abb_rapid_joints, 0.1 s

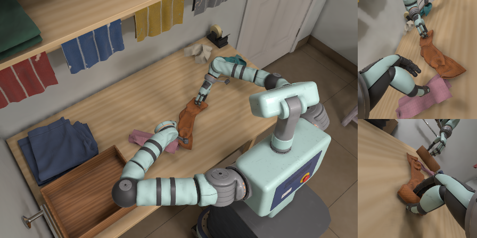R joints 67 38 -51 59 145 -90 -58, 560 -98 818, -6 26 -96, -25 93 27, 29, tips 13 19 105, 18 61 106, 3 61 105. L joints 76 82 -69 132 81 -55 50, 444 171 906, 0 0 -100, -74 67 0, 37, tips 13 -14 104, 18 -64 105, 3 -64 105. Torso joints 194. Base. Camera -114 575 2052, 44 -35 -83, -60 -80 2
T_ROB_R: MoveAbsJ [67.5,38.0,-50.7,59.0,144.6,-90.3,-58.4], vmax, fine, tool0;
T_ROB_R: g_MoveTo 29.3;
T_ROB_R: Set_thumb [13.1,18.7,104.6];
T_ROB_R: Set_index [17.6,60.5,105.7];
T_ROB_R: Set_middle [3.3,60.7,105.3];
T_ROB_L: MoveAbsJ [75.7,82.1,-69.4,132.0,81.2,-55.4,50.4], vmax, fine, tool0;
T_ROB_L: g_MoveTo 36.7;
T_ROB_L: Set_thumb [13.1,-14.3,104.5];
T_ROB_L: Set_index [17.5,-63.6,105.3];
T_ROB_L: Set_middle [3.3,-63.7,105.1];
Set_torso [194.3];
Set_base [0.0,0.0,0.0];

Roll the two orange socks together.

T_ROB_R: MoveAbsJ [68.0,38.1,-51.7,60.2,142.7,-89.3,-57.0], vmax, fine, tool0;
T_ROB_R: g_MoveTo 20.7;
T_ROB_R: Set_thumb [13.1,21.7,103.6];
T_ROB_R: Set_index [17.6,56.5,104.7];
T_ROB_R: Set_middle [3.3,59.7,104.3];
T_ROB_L: Set_thumb [13.2,-14.3,104.5];
T_ROB_L: Set_index [17.5,-63.7,105.3];
T_ROB_L: Set_middle [3.1,-63.9,104.8];
